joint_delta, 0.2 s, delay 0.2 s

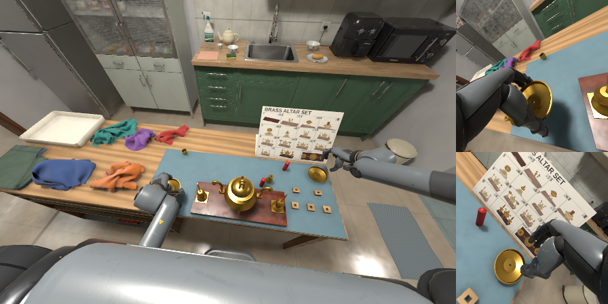R joints 52 79 -94 87 74 -6 21, 589 -441 138, 4 1 -100, 97 26 4, 52, tips 17 12 123, 27 81 125, 6 81 125, -13 40 67. L joints -35 12 -15 126 -22 -59 45, 374 299 128, 5 1 -100, -89 -46 -4, 96, tips 16 10 123, 29 -105 124, 6 -102 125, -17 -98 121. Torso joints 805. Base. Camera 124 8 772, 60 7 -80, 11 -99 0

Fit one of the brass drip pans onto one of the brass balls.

R500500499499501501499501t500500500i500500500r500500499 L539501400587428350536487t502473504i499517504m500512500r500500500 B500500500
